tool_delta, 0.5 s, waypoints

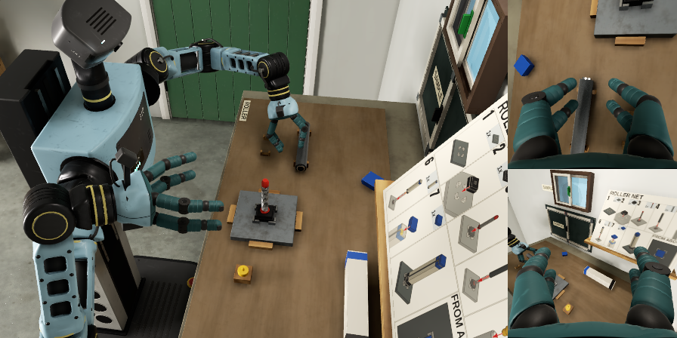R -90 548 493, 91 19 36, 39 -12 -91, 112, tips 19 -66 131, 19 66 131, -19 66 131, -19 -66 131. L 95 893 977, 23 87 -45, -97 26 1, 43, tips 18 30 131, 19 -29 131, -19 -30 131, -19 30 131. Base. Camera 993, -1 71 70, 100 1 0

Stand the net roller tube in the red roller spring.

R500500500500500500500 L446476503493454513501t500500500i500500500m500499500r500501500 B500500500
